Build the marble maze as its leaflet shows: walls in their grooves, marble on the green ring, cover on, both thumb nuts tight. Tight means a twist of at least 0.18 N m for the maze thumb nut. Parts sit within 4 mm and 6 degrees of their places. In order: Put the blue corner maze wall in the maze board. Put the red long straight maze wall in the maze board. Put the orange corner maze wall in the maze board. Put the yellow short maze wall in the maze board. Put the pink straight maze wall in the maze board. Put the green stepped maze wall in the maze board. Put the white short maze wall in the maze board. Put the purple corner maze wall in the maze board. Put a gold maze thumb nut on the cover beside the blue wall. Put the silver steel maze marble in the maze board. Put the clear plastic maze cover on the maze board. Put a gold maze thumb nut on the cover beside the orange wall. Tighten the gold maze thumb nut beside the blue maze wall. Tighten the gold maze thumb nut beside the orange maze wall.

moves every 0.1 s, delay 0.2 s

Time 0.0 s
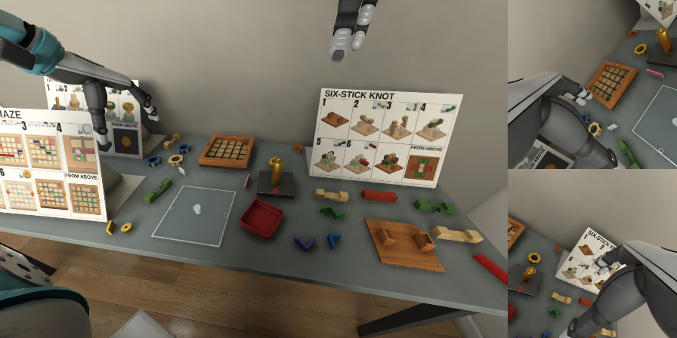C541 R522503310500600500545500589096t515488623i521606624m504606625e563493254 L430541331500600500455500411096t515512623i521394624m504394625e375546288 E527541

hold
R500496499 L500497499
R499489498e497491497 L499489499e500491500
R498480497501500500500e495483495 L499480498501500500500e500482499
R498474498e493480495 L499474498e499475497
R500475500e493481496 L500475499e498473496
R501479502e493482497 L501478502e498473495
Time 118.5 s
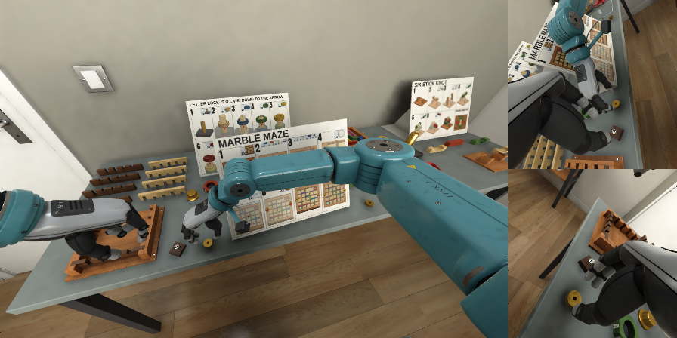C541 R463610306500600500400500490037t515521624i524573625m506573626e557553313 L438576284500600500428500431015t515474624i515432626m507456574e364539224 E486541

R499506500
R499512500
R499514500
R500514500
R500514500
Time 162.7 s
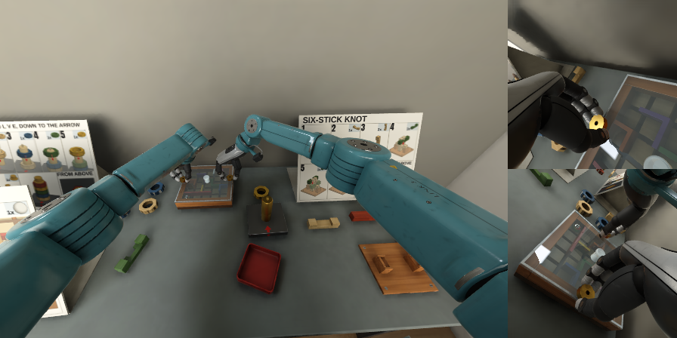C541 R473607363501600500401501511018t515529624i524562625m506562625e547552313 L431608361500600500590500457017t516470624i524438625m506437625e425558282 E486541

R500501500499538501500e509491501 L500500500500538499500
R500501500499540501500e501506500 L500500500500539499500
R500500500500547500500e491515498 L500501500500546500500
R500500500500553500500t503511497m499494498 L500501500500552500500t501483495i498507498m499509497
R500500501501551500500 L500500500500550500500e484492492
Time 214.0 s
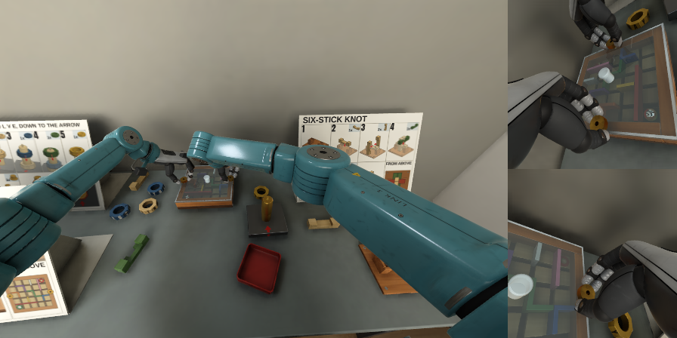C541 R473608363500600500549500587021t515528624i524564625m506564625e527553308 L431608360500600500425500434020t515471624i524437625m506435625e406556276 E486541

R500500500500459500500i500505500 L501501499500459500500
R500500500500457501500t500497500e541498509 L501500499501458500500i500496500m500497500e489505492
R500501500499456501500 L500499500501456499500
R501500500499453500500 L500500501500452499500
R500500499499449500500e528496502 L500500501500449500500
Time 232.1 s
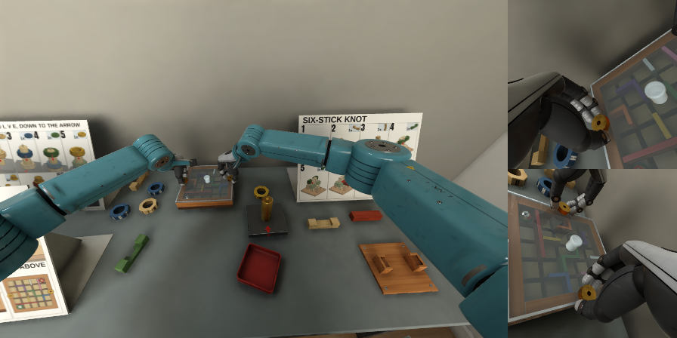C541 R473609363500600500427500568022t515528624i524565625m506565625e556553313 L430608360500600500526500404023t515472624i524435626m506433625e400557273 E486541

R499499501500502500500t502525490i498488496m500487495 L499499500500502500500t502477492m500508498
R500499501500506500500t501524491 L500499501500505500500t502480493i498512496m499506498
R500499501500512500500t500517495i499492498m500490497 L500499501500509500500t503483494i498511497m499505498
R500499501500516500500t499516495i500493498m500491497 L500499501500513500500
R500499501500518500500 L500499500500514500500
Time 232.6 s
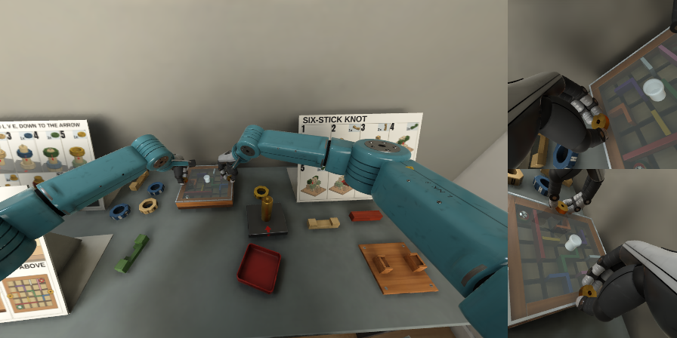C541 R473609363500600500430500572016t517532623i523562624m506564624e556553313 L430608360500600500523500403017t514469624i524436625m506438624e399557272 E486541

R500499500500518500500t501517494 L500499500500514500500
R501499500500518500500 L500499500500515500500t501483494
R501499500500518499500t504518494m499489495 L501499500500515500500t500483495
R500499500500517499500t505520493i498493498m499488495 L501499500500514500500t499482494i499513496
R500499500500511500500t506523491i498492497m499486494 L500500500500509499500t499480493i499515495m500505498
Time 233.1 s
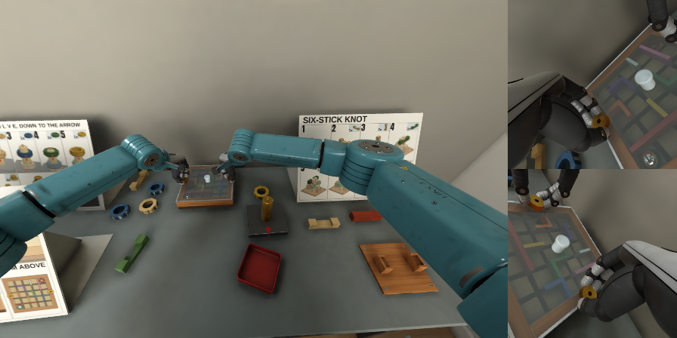C541 R473608363500600500455500590016t513531624i524561624m507565625e553554313 L430608360500600500498500400016t517468623i523435626m506439623e397557271 E486541

Rt506525490i498492497m498485493 Lt499478491i499516494m500506497
Rt506526490i498490497m498484493 Lt499476491i498517494m500507497
Lt499475490i497518494m500508497
hold
hold
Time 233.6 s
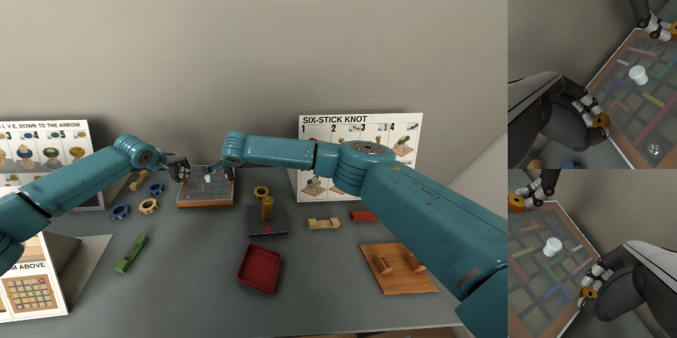C541 R473608363500600500470500596015t514532623i523560624m506564625e549554313 L430608361500600500485500401015t517467623i524435625m506440623e396557270 E486541

R501499500500508500500 L501499500500506500500
R501500500500515500500t505524491i499491497 L501499500500512500500
R500500500500518500500e484497500 L500500500500515500500
R500499500500518500500 L500500500500515500500
R500499500500518499500 L500500500500515500500
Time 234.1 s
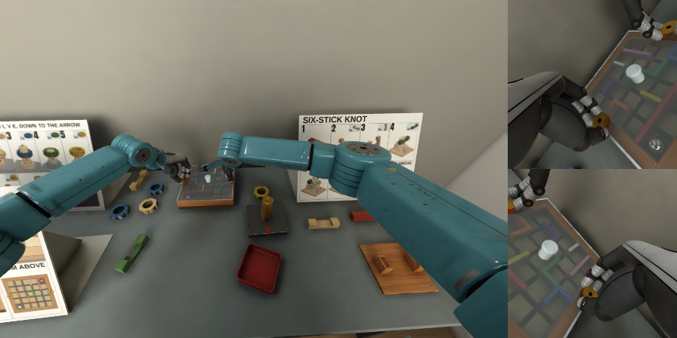C541 R473608363500600500483500599015t514532624i523559625m506564625e547554313 L430608361501600500474500403015t516467623i523435626m506440623e397557270 E486541

R500499500500519499500 L500499499500515500500t499476491m500506497
R500500500500519500500t506523492i498493498m500485494 L500499499500515501500
R500499500500517500500 L501500500500514501500
R501499500500511500500t507523492 L501500499500509500500t498478491
Rt508522492i499494497 L500500499500504500500
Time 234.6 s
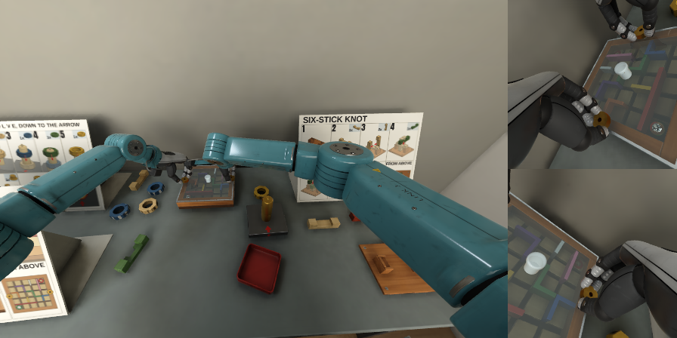C541 R473608363500600500516500599015t513532624i523559625m507565625e538554311 L430608361500600500450500413014t517467624i523434626m506441623e398557271 E486541

Rt508521493i499495498
Ri499496498 Lt498479492i499519494m500505498
R500500499t508521493
R500500499500496500500 L500500499500502500500
R500500499500488500500 L500500499500506500500
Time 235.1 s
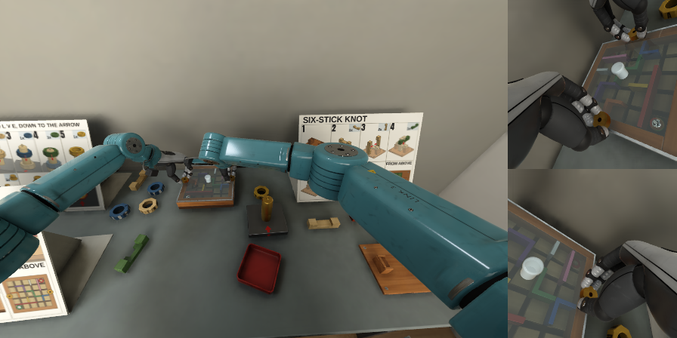C541 R473608363500600500522500597015t513532624i523559624m507565625e536554311 L430608361500600501445501416014t517467624i523434626m506441623e400558272 E486541

R501500499500481500500 L500500499499508500500t497480492i498518494
R501500500500479500500 L500500499499509501500
R500500500500484500500t506522492i499493498m498485493e515497503 L500500499500507501500
R500499500500492500500
hold
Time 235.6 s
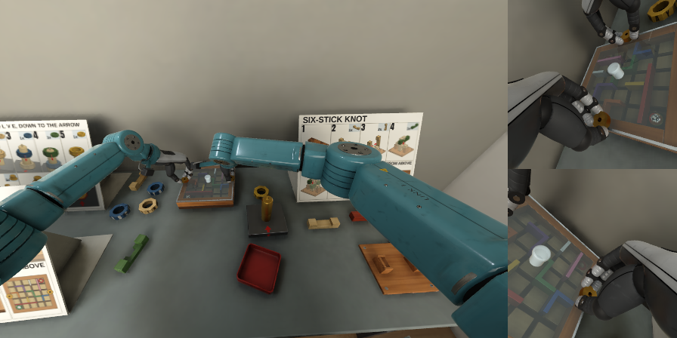C541 R473608363500600500496500600015t518532624i523560625m507563625e542554312 L430608361500600500437500422014t516467624i524434626m506441623e402557273 E486541

Rt502522492 L500500499499501500500t496481493m501504498
hold
hold
R500500499t501517495i499495498m500490496 L500500497500493500500t497485495i498514496m500503499e490497495
R500501499t500506499i500498500m500496499 L500501496500485500500t499495499i499505499m500501500
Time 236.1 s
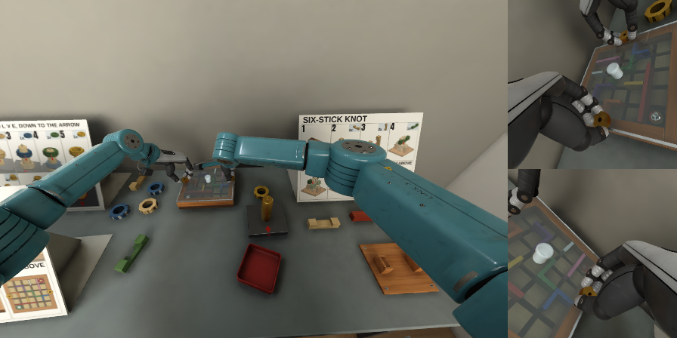C541 R473608363500600500491500600014t518532624i523560625m505563625e544553312 L430608361500600500436500423015t516467624i525434626m506441623e403557274 E486541

Rt500499500i500501500m500501500 L500501496499482500500t501500500i500499500m499500500
R500501499t500499500i500501500m500501500 L500501497499482500500t501501500i500499500m500500499
Rt501498500i500502500m500502500 L500501498500485500500t501502500i500498500m500499499
Rt501498500i500502500m500502500 L500501499500489500500t501503500i500498500m500499499
Rt500494500i500507500m500505500 L500501499500494500500t501507500i500495499m500496500
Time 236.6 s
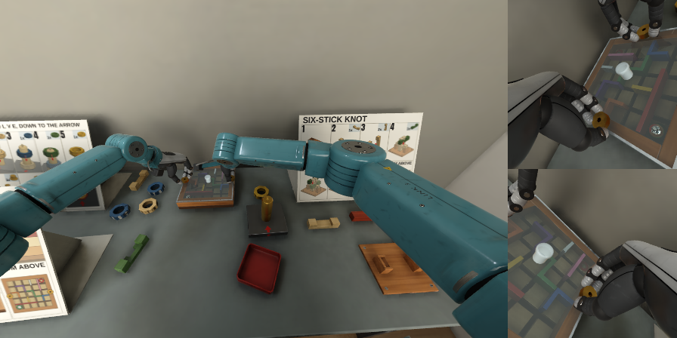C541 R473608363500600500492500600018t518530624i523562625m505565625e544553312 L430608360500600500458500409019t516468624i525432626m506437624e398556271 E486541

Rt498492500i500509500m501509500 Lt500509500i499495499m500491501
Rm501506500 Li499497499m500490501
Rt498496500m501502500 Lt499504500m500494501
Lt499502500i500501500
Rt499499500 Lm500501500
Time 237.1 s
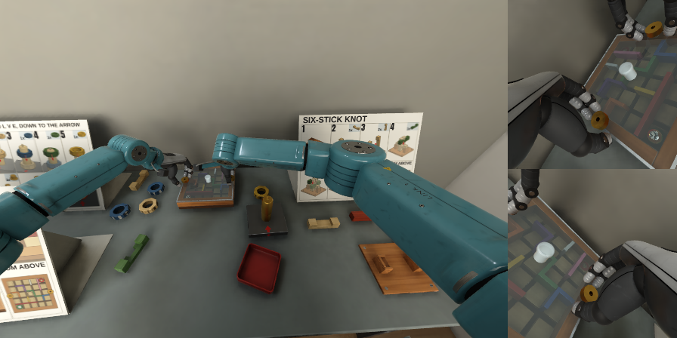C541 R473609363500600500492500600035t517522624i523571625m506573625e544553312 L430609360500600500465500406035t516477624i524427625m506428625e396556270 E486541

Rt499500500 Lm500501500
hold
R500499501
Ri500501500
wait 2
R502500500t500499500i500501500m500501500 L502500501t500501500i500499500m500499500
R503500501 L504500501
R503500501 L503500501
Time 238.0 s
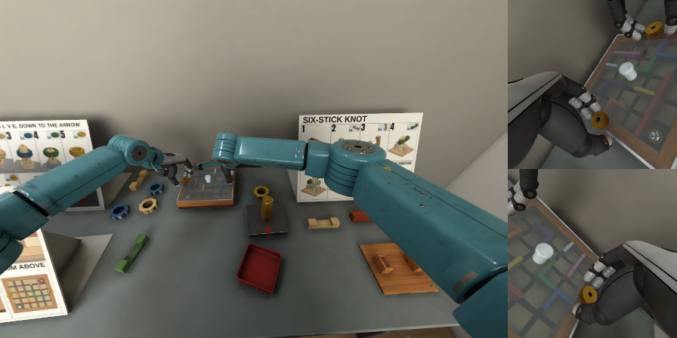C541 R473608363500600500492500600036t515521624i523572625m506572625e544553312 L430608360500600500465500406036t515478624i524428625m506428625e396556270 E486541

hold
hold
hold
R501501500500481500500t500502500m500499500
R501500500500464500500t500507499i500497500m500497499
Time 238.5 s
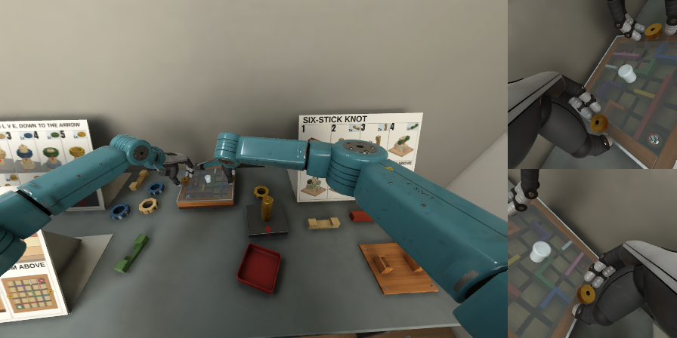C541 R474608363500600500492500600038t515521624i523573625m506573625e545553313 L431609361500600500465500406037t515479624i524427625m506427625e397556271 E486541

R502500500500472501500t500502500i500499500m500499500
R500499500500489501500t500506499i500497500m500497499
Rt500498500i500499500m500499500
L500500500
hold
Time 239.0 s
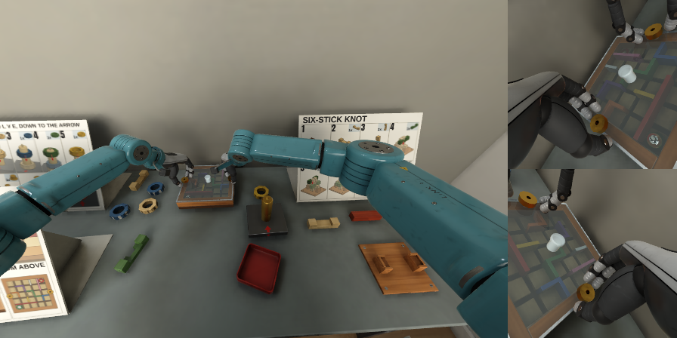C541 R475608363500600500458500591030t515526624i523571625m506571625e553554313 L431609361500600500465500406037t515479624i524427625m506427625e397556271 E486541

Rt500504500i500495500m500496500 Lt500495500i500505500m500505500
R498499500t500510500i500489500m500490500 L500499500t500490500i500511500m500511500
Rt500508500i501492500m500492500 Lt500489500i500512500m500511500
R498499500500501500500t500506499i500498499m500498499 L500499500t500493500i500505500m500507500
Rt502515495i499496497m500496497 Lt500494499i499503499m500502499
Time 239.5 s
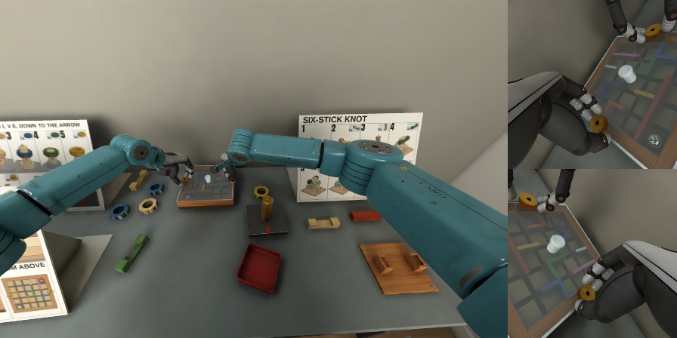C541 R474608363500600500458500591021t515528624i523564626m506564625e553554313 L432608361500600500465500406024t515473624i524434626m506434625e397556271 E486541

R499500500500501500500t503525490i498491496m500491495 Lt502484495i498508497m500506497
Rt504526490m500490496 Lt502478492i498511496m500509495
Rt504525491i498489497m499488496 Lt502483494i499509497m500507497
R499499501500504500500 Lt502482494i499511497m500509497
R499499501500510500500
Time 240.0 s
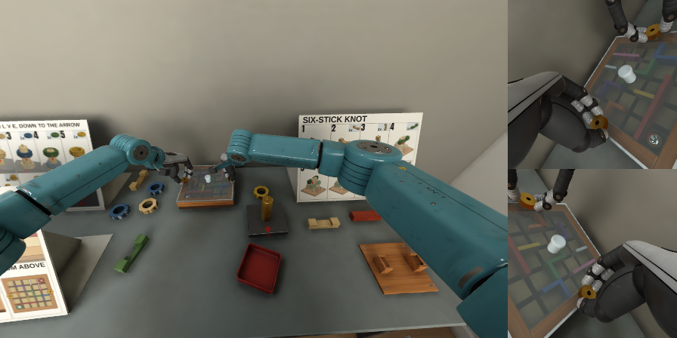C541 R474608363500600500459500591017t514531623i524562624m506564624e552554313 L431608361500600500465500406017t515469624i524436625m506437624e397556271 E486541

R500499501500515500500e490497500 Lt503482494
R500499501501517500500
R500499501501518500500t507526490
R500499501500519500500
R501499501500519500500
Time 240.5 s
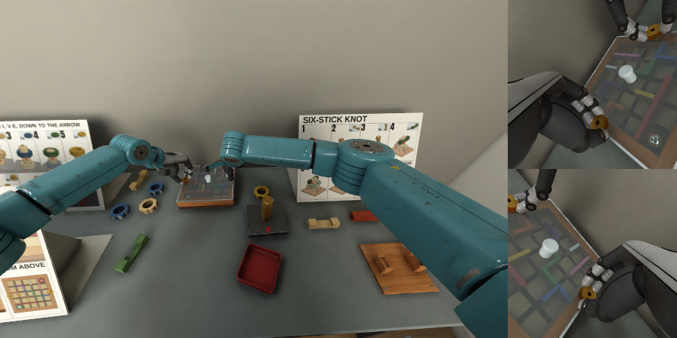C541 R474608363500600500479500598017t512530624i523561624m506564625e549553313 L431608361500600500465500406017t515469624i524437625m507437625e397556271 E486541

R501500501500519500500t505524491i499492497m500487494
R502500501500515500500
hold
hold
hold
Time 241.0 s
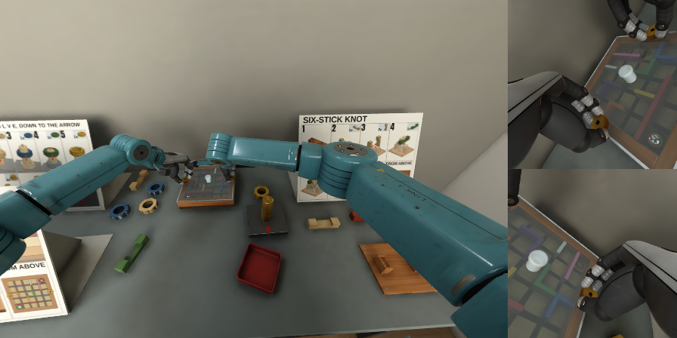C541 R473608363499600500509500600015t514532623i523559624m506565625e541554312 L432608361500600500465501406017t515469624i524437625m507438625e397556271 E486541

R502500500500493499500t503512496i499497499m499492497 Lt501491497i499505498m499504498
R503501500500485499500t499500500i499500500m500499500 L500501500t501500500i500501500m500501500
R503501500500482500500t500499500i500501500m500501500e518497504 Lt500501500i500499500m500499500
R502501500500482500500t499499500i500501500m500502500 Lt500501500i500498500m500498500
R502501500500484500500t499499500i500501500m500503500 Lt500501500i500498500m500498500
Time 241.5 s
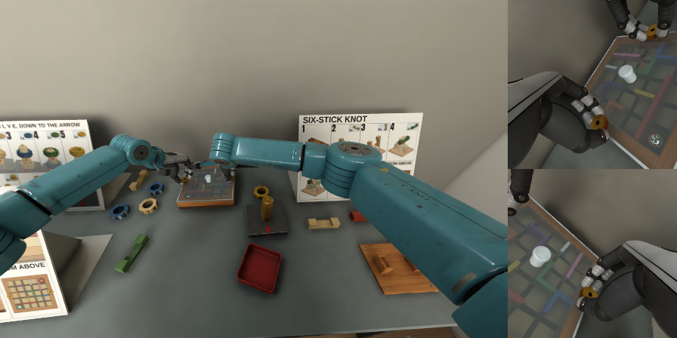C541 R474608363500600500495500600017t515531624i523561624m506565625e543554312 L432608361500600501465501406019t515471624i525436626m507437625e397556271 E486541

R502501500500488500500t499498500i500502500m500503500 Lt500502500i500497500m500497500
Rt499492500i500509500m500506500 Lt500508500i500493500m500493500
Rt499491500i500511500m500504500 Lt500507500i499494500m500493500
R500501500499499500500t500493500i500508501 Lt500505500
Rt501498500
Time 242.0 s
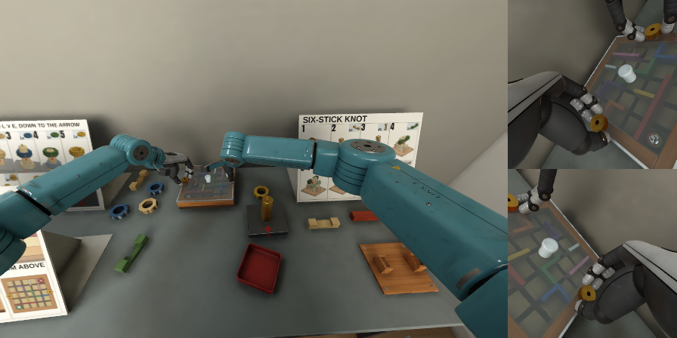C541 R474608363500600501476499597029t514525624i523567624m506571625e549553313 L431608361500600500465500406030t515476624i525430626m507431625e397556271 E486541

hold
hold
hold
R500487500 L500485500
R500473500500499500500 L501470499500499500500
R504461497500497500500 L504457494500497500500
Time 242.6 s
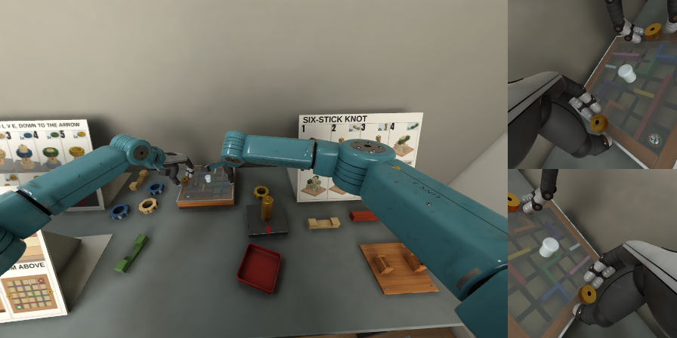C541 R474608363500600500475500597036t515521624i523573625m506572625e549553313 L432608360500600500465500406036t515479624i524428626m507428625e397556271 E486541

R508457493500493500500e517477503 L510454487499495500500e490475497
R518458487500490500500e529477502 L518458478500493500500
R526462482500488500500 L525466470500492500500
R531468478500487500500 L526474468499493500500
R532473477499488500500 L523479472499494500500
